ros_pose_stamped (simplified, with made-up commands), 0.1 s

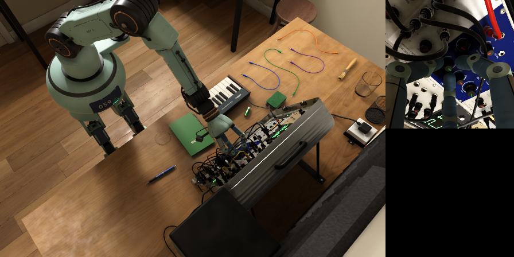R 634 211 151, 86 0 -50, -19 93 -32, 19, tips 0 -18 147, 15 9 146, -16 9 147. Base. Camera 880 -187 1099, -39 31 -87, 66 75 -3
pose: {position: {x: 0.6335, y: 0.2111, z: 0.1513}, orientation: {x: -0.167, y: 0.851, z: -0.094, w: 0.489}}
gripper: {position: 0.0194}
thumb: {thumb_x: 0.0000, thumb_y: -0.0179, thumb_z: 0.1466}
index: {index_x: 0.0150, index_y: 0.0088, index_z: 0.1462}
middle: {middle_x: -0.0155, middle_y: 0.0088, middle_z: 0.1467}
base: {forward: 0.0000, left: 0.0000, turn_left: 0.000}

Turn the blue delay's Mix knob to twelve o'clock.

pose: {position: {x: 0.6336, y: 0.2110, z: 0.1512}, orientation: {x: -0.165, y: 0.851, z: -0.094, w: 0.489}}
gripper: {position: 0.0139}
thumb: {thumb_x: 0.0000, thumb_y: -0.0129, thumb_z: 0.1466}
index: {index_x: 0.0110, index_y: 0.0068, index_z: 0.1472}
middle: {middle_x: -0.0105, middle_y: 0.0068, middle_z: 0.1467}
base: {forward: 0.0000, left: 0.0001, turn_left: 0.000}
